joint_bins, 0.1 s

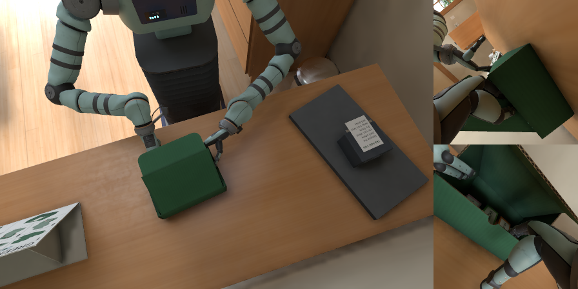R joints 40 43 -49 118 38 -92 95, 496 -128 58, 19 5 -98, 98 3 19, 81, tips 13 -11 103, 18 90 104, 3 90 105. L joints 37 38 -49 99 7 -11 -37, 561 45 87, 97 -17 -19, 17 99 -1, 0, tips 12 -34 103, 17 -44 105, 3 -44 104. Torso joints 248. Base. Camera 825 32 983, -34 4 -94, 20 98 -3

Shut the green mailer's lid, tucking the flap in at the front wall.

125 125 128 131 127 120 134 255 128 128 128 128 128 128 128 128 128 128 128 128 128 128 128 128 0 128 128 128 128 128 128 128 128 128 128 128 128 128
